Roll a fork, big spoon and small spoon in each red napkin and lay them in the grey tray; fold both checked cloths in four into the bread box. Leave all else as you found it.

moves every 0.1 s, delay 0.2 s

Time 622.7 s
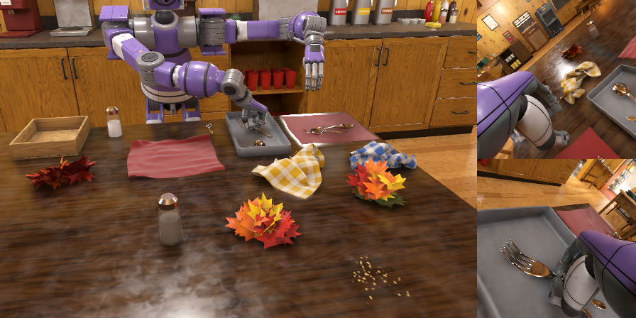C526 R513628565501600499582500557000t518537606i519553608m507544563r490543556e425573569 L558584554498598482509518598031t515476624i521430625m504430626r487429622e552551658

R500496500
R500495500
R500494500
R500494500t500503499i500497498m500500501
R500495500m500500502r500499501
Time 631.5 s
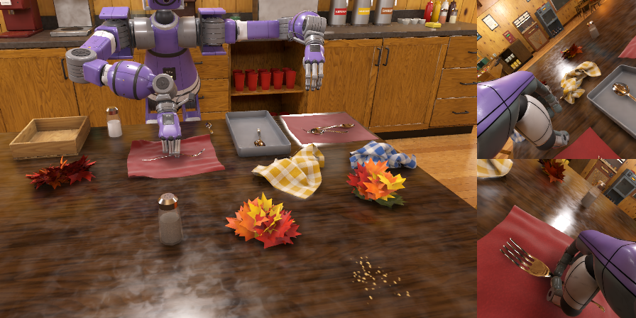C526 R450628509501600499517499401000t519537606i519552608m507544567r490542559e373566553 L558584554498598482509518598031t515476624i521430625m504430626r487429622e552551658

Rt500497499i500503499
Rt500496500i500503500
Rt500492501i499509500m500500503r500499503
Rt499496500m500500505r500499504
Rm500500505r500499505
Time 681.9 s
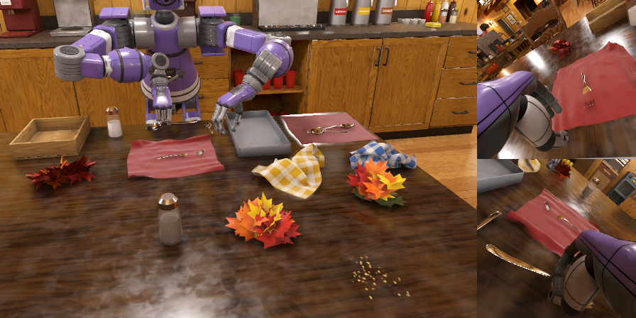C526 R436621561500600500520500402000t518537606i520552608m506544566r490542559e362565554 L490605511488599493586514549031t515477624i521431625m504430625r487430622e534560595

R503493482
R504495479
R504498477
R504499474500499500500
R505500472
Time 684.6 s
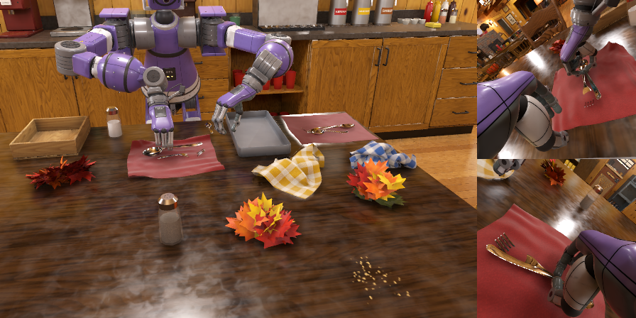C526 R444623513500600500523500403000t518537606i520552608m506544566r490542559e365560553 L490605511488599493586514549031t515477624i521431625m504430625r487430622e534560595

R500503500500503500500
R500503500500503500500
R500503500500504500500
R500504500500504500500
R500504500500503500500
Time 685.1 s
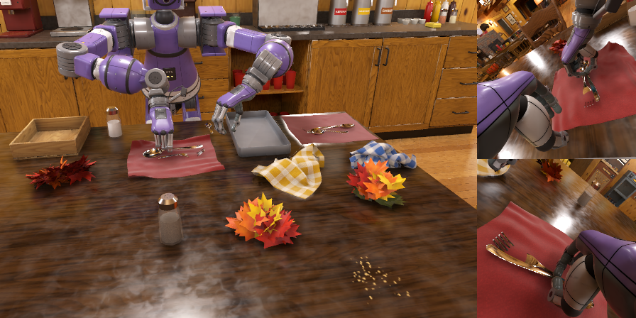C526 R444625513500600500519500402000t518537606i520552608m506544566r490542559e366562553 L490605511488599493586514549031t515477624i521431625m504430625r487430622e534560595

R500503500500502500500
R500502500500502500500
hold
hold
hold
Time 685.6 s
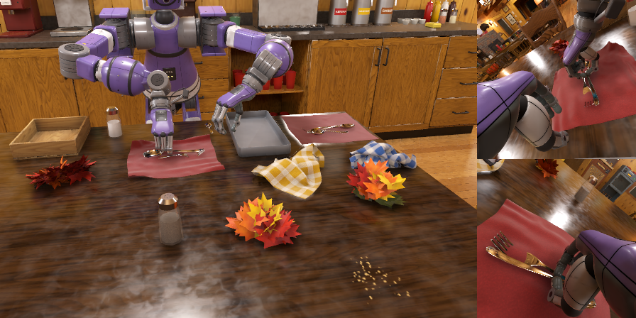C526 R444626513500600500514500401000t518537606i520552608m506544566r490542559e367563553 L490605511488599493586514549031t515477624i521431625m504430625r487430622e534560595

Rt501501500i500498499
Rt499500500i500499500
Rt500499500i500501500
Rt500498500i500502500
Rt500497500i500503500
Rt500497500i500504500
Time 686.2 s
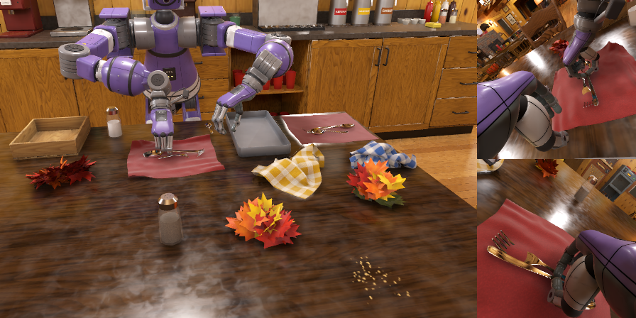C526 R444626513500600500514500401000t517536606i520552608m506544566r490542559e367563553 L490605511488599493586514549031t515477624i521431625m504430625r487430622e534560595

Rt500494502i499509500m500500503r500499503
Rt500496500m500499505r500499505
Rt500499500m500500506r500499505
Ri499502500r500500504
Rm500500503
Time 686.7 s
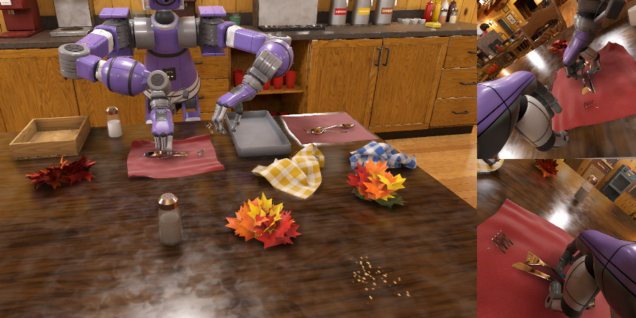C526 R444626513500600500514500401007t517530607i519561608m506543570r490540563e367563553 L490605511488599493586514549031t515477624i521431625m504430625r487430622e534560595

hold
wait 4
R500499500t500499500i500501500 L501499500500499500500
R500496500 L502499500500498500500
R500492500 L505498501500497500500
R500489500t500499500 L507497502500497500500
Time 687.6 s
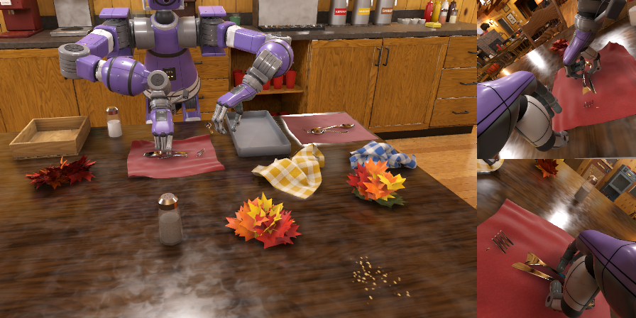C526 R444626513500600500514500401007t517531606i518563608m506543574r490541566e367563553 L490604511488599493586514550031t515477624i521431625m504430625r487430622e534560595

R500487501 L509495502500496500500
R501487503500498500500 L509495502500495500500
R502488507500494500500 L510495502500495500500
R503491510500491501500e495491500 L510496501500495500500
R505492514500488500500e495490500 L509496501500496500500
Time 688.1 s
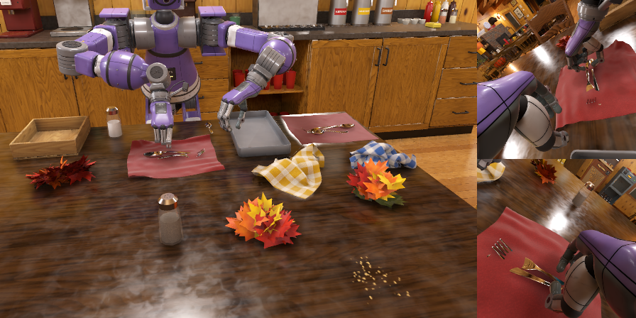C526 R444620514501600500516500401008t517530606i518564608m506543574r490541566e366560553 L494602512489599492582514556031t515477624i521431625m504430625r487430622e537559598

R506494517500485500500e492494501 L508497502500496500500
R506496519500484500500 L508498502500496500500
R507496519500483500500 L508498502500495500500
R507496519500483500500 L509497502500495500500
R507495519501483500500 L509497502500496500500
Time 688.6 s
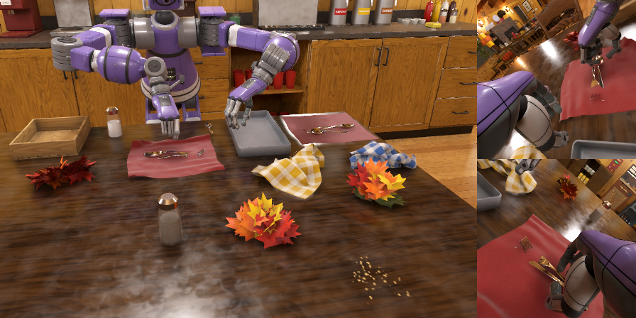C526 R447617522500600499539499408008t517530606i518564608m506543574r490541566e363557553 L498601513489599491577514562031t515477624i521431625m504430625r487430622e539558601

R506495519501484500500 L508497501500496500500
R506496519500484500500 L508497501500496500500
R506496519500484500500e496494501 L509497502500496500500
R506496519500483500500e496494501 L509497502500496500500
R507496519501483500500e499493500 L508497501500496500500
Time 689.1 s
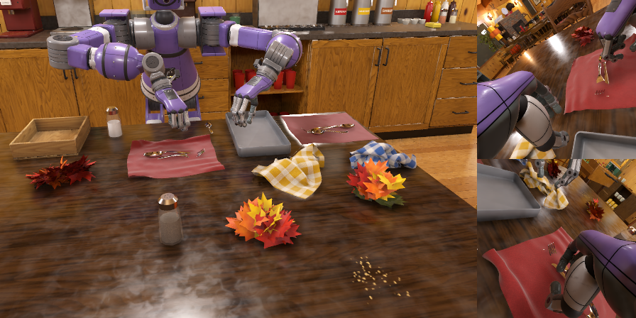C526 R451614532500600499565499424008t517530606i518564608m506543574r490541566e359556554 L503599513490599490572514568031t515477624i521431625m504430625r487430622e541557604

R507496520501484500500 L508497501500495500500
R507496519500484500500 L508497501500495500500
R507497518500484500500 L508497502500496500500
R508499519500484500500 L507498502500497500500
R509501519501484500500 L506499501500497500500e502494503
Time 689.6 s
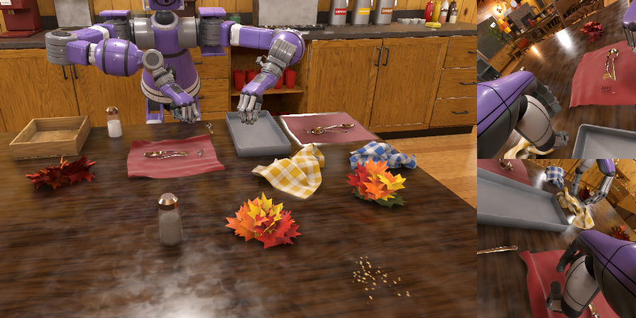C526 R454612542500600499585500447008t517530606i518564608m506543574r490541566e359553554 L508598514491599490566514574031t515477624i521431625m504430625r487430622e543556607

R510504519501485500500 L505499501500497500500e502495504
R511506518500485500500 L504499501
R512507519500485500500 L504501501501498500500
R512507517500486500500 L504500500500498500500
R512507518500485500500 L504500500500498500500
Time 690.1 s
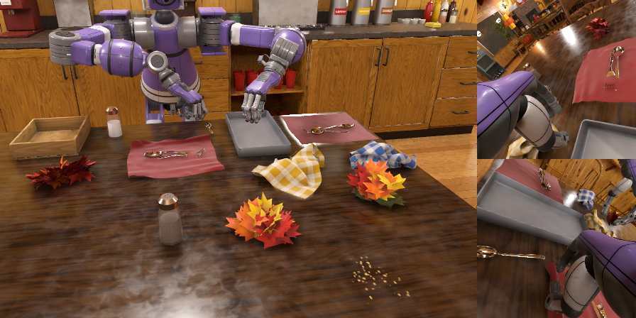C526 R460614552500600499596500474008t517530606i518564608m506543574r490541566e362553554 L510597515491599489563514577031t515477624i521431625m504430625r487430622e544555609

R512507518500485500500 L504500501500498500500
R512507518501486500500e514501498 L504500501
R512508518501486500500e515501498 L503500501500498500500
R512507518500485500500 L503500500
R512507518500485500500 L503500500500498500500
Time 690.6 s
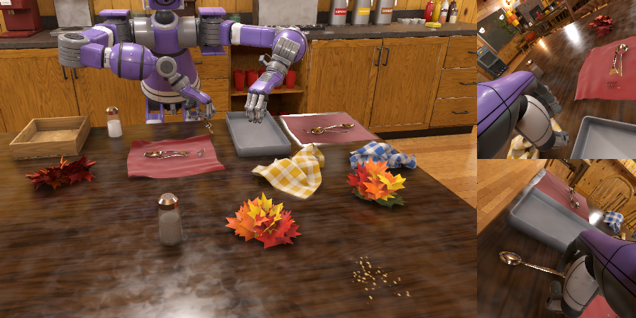C526 R466618562500600500600500500008t517530606i518564608m506543574r490541566e369554552 L512597515491599489560514579031t515477624i521431625m504430625r487430622e545555610

R511506516500487499500 L503500501
R509505514500489499500 L503500501500499500500
R506504511500492500500 L502500501500499500500
R504503506500495500500
hold
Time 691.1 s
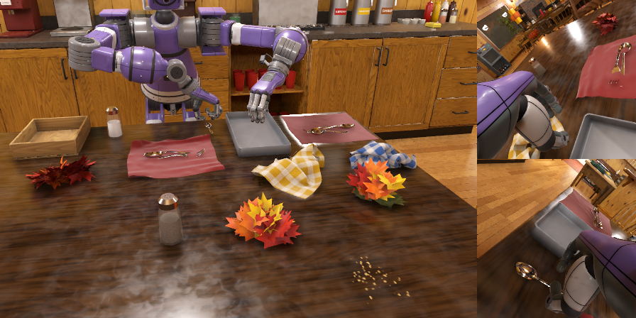C526 R472621570500600499597500524008t517530606i518564608m506543574r490541566e376557552 L514597515492599489558514581031t515477624i521431625m504430625r487430622e545555611

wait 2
Rt500501500i500499500
R500501500
R499503500
R498505500501501501500
R498506500
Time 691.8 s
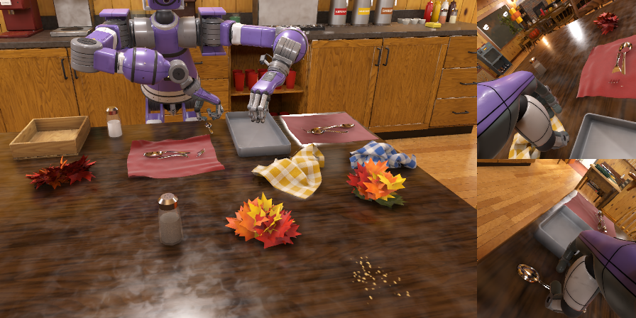C526 R473622571501600499596500527007t517531606i518563608m506543574r490541566e378558552 L514597515492599489557514581031t515477624i521431625m504430625r487430622e545555612

R499506500500501500500
R499506500500501500500
R498506500500501500500
R498506500
R499506500500501500500
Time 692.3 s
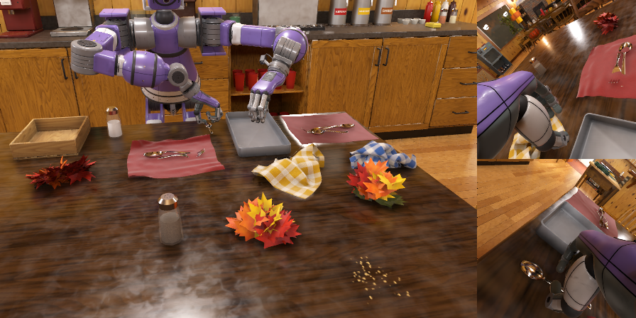C526 R472625571500600500597500525007t517531606i518563608m506543574r490541566e378559552 L514597515492599489557514581031t515477624i521431625m504430625r487430622e545555612

R499505499
R500505499e501499500
R500505500
R500504501
R500504500
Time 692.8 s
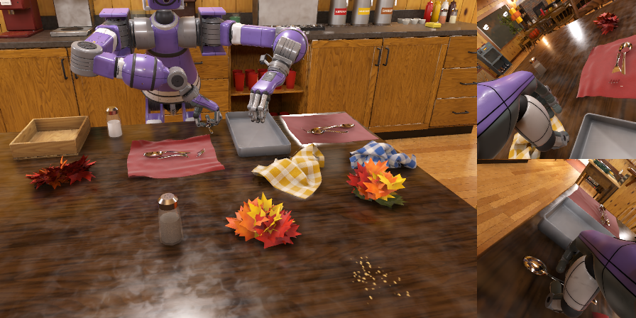C526 R471628571500600500597500524007t517531606i518563608m506543574r490541566e377561552 L514597515492599489557514581031t515477624i521431625m504430625r487430622e545555612

R500503500
hold
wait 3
R500501500
hold
R500502500
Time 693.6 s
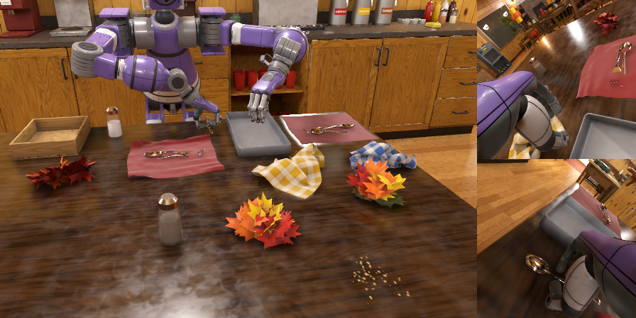C526 R471629571500600500597500524007t517531606i518563608m506543574r490541566e378561552 L514597515492599489557514581031t515477624i521431625m504430625r487430622e545555612

hold
R500502500
hold
hold
hold
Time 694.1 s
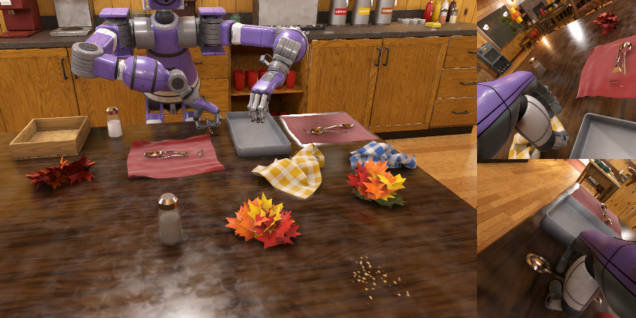C526 R471630571500600500597500524007t517531606i518563608m506543574r490541566e378562552 L514597515492599489557514581031t515477624i521431625m504430625r487430622e545555612

Rt500504500i500495500
hold
Rt500504500i500495500
Ri501495500
Rt500502500i501495500
Rt500502500i501495500
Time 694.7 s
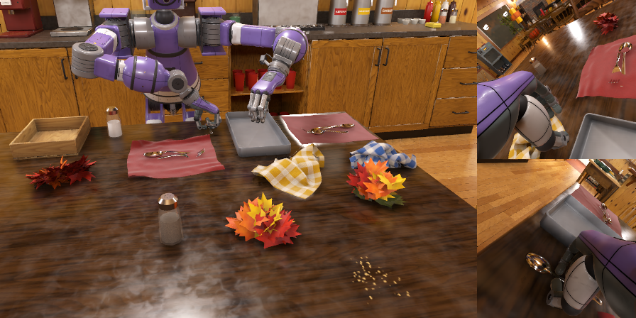C526 R471630571500600500597500524001t518535607i518558608m506543574r490541566e378562552 L514597515492599489557514581031t515477624i521431625m504430625r487430622e545555612

Rt500502500i500496500
Rt500503500
R500501500t500499499i500499499
Rt501502497i501497497m500500499r500500499
R500502500t501503497i501495497m500500497r500500497
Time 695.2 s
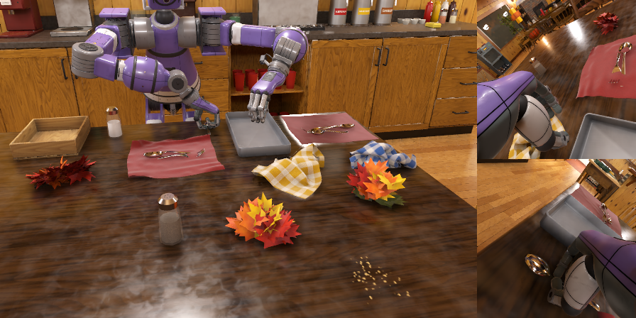C526 R471630571500600500597500524000t517537607i519553609m506543574r490541566e378562552 L514597515492599489557514581031t515477624i521431625m504430625r487430622e545555612

R500502500i501496498
Rt500505498i501496498m500500497r500500497
R500502500m500500497r500500497
Rm500500497
Rt500504498i500496498m500500497r500500497
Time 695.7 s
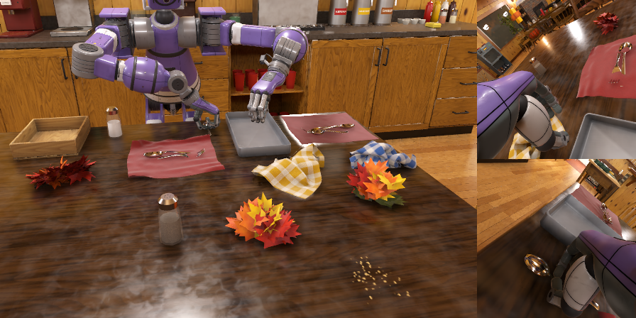C526 R471630571500600500597500524000t518536606i520552608m507543570r490541562e378562552 L514597515492599489557514581031t515477624i521431625m504430625r487430622e545555612

R500501500
Rm500500497r500501497
hold
Rm500500497r500501498
hold
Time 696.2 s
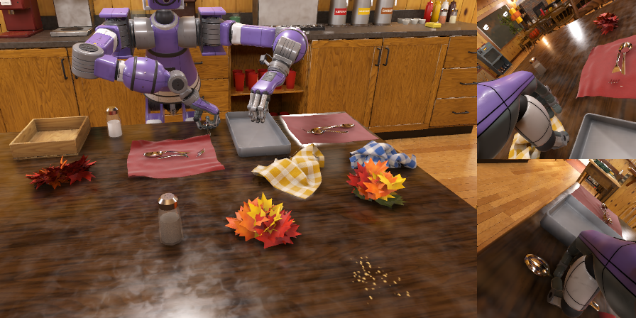C526 R471630571500600500597500524000t518536606i519552608m507543566r490541558e378562552 L514597516492599489557514581031t515477624i521431625m504430625r487430622e545555612

Rm500501498r500501499
R500500500
R500499500
R500497499
R500495499
R499493500
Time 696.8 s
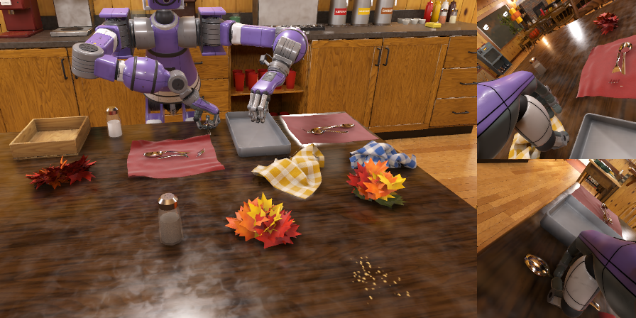C526 R471630571500600500597500524000t518536606i519552608m507544563r490543556e378562552 L514597515492599489557514581031t515477624i521431625m504430625r487430622e545555612

R499493500
R500493500
R500493498500502500500
R499492496500504500500
R497492493500507500500
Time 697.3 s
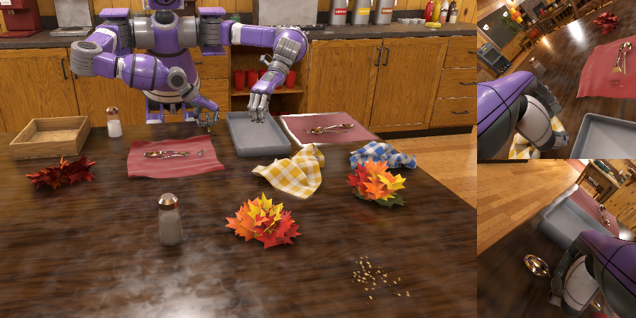C526 R471627571500600500597500524000t518536606i519552608m507544563r490543556e377561552 L514597515492599489557514581031t515477624i521431625m504430625r487430622e545555612

R496491489500510500500
R494491486500512500500
R494491485500514500500
R494491484500515500500
R494491484500515500500e490492500
